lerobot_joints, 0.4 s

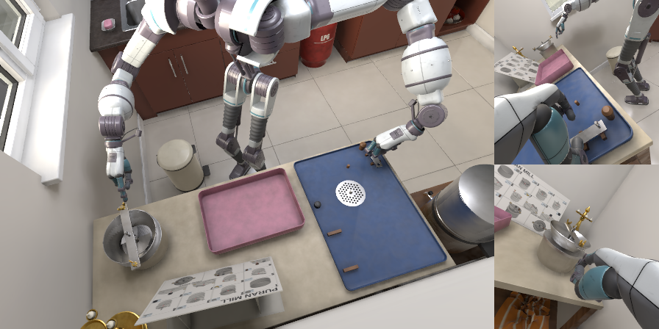R joints 40 44 -39 117 33 -52 20, 656 -118 102, 22 14 -97, 83 50 26, 0, tips 45 96 117, 40 136 150, 8 50 80. L joints 101 144 -123 99 134 -59 -113, -37 709 75, -1 1 -100, -76 65 1, 22, tips 24 -29 133, 25 -88 135, 9 -54 93. Torso joints 513. Base. Camera 752 675 1113, -37 -35 -86, -56 83 -9
{"right_j1.pos": 40.2, "right_j2.pos": 43.9, "right_j3.pos": -38.9, "right_j4.pos": 117.0, "right_j5.pos": 33.1, "right_j6.pos": -52.0, "right_j7.pos": 19.9, "right_grip.pos": 0, "right_thumb_x.pos": 44.8, "right_thumb_y.pos": 96.1, "right_thumb_z.pos": 117.4, "right_index_x.pos": 40.2, "right_index_y.pos": 136.4, "right_index_z.pos": 149.5, "right_middle_x.pos": 7.8, "right_middle_y.pos": 50.1, "right_middle_z.pos": 80.4, "left_j1.pos": 101.2, "left_j2.pos": 143.6, "left_j3.pos": -123.2, "left_j4.pos": 98.6, "left_j5.pos": 134.3, "left_j6.pos": -59.1, "left_j7.pos": -113.2, "left_grip.pos": 18, "left_thumb_x.pos": 23.9, "left_thumb_y.pos": -29.0, "left_thumb_z.pos": 133.3, "left_index_x.pos": 25.2, "left_index_y.pos": -87.7, "left_index_z.pos": 135.2, "left_middle_x.pos": 8.9, "left_middle_y.pos": -54.4, "left_middle_z.pos": 93.1, "t1.pos": 513.5, "forward.pos": 0.0, "left.pos": 0.0, "turn_left.pos": 0.0}

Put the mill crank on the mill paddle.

{"right_j1.pos": 40.2, "right_j2.pos": 43.9, "right_j3.pos": -38.9, "right_j4.pos": 117.0, "right_j5.pos": 33.1, "right_j6.pos": -52.0, "right_j7.pos": 19.9, "right_grip.pos": 0, "right_thumb_x.pos": 44.8, "right_thumb_y.pos": 95.9, "right_thumb_z.pos": 117.5, "right_index_x.pos": 40.3, "right_index_y.pos": 135.7, "right_index_z.pos": 149.1, "right_middle_x.pos": 7.8, "right_middle_y.pos": 50.1, "right_middle_z.pos": 80.3, "left_j1.pos": 105.7, "left_j2.pos": 142.3, "left_j3.pos": -128.7, "left_j4.pos": 96.5, "left_j5.pos": 132.6, "left_j6.pos": -56.1, "left_j7.pos": -113.8, "left_grip.pos": 18, "left_thumb_x.pos": 23.9, "left_thumb_y.pos": -28.8, "left_thumb_z.pos": 133.3, "left_index_x.pos": 25.2, "left_index_y.pos": -87.7, "left_index_z.pos": 135.2, "left_middle_x.pos": 8.9, "left_middle_y.pos": -54.5, "left_middle_z.pos": 92.4, "t1.pos": 513.4, "forward.pos": 0.0, "left.pos": 0.0, "turn_left.pos": 0.0}
